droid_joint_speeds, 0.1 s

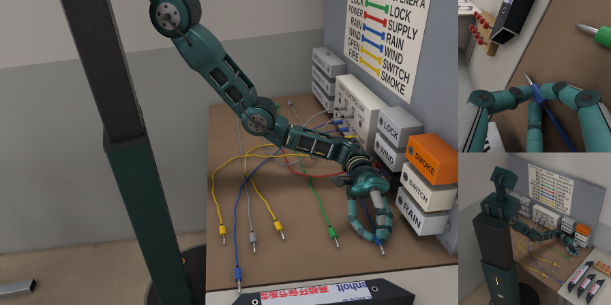R joints 32 28 45 -98 -77 -72, 378 -447 19, -24 -77 -59, 17 56 -81, 13, tips 0 -13 151, 14 8 151, -13 8 152. Torso joints 677. Base. Camera -55 -872 605, 21 83 -52, 94 -31 -11

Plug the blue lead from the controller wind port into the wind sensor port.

[0.00, 0.00, 0.00, 0.00, 0.00, 0.00, 1.00, 0.000, 0.000, 0.000, 0.000, 0.000, 0.000, 0.000, 0.000, 0.000, 0.000, 0.000, 0.000, 0.00]
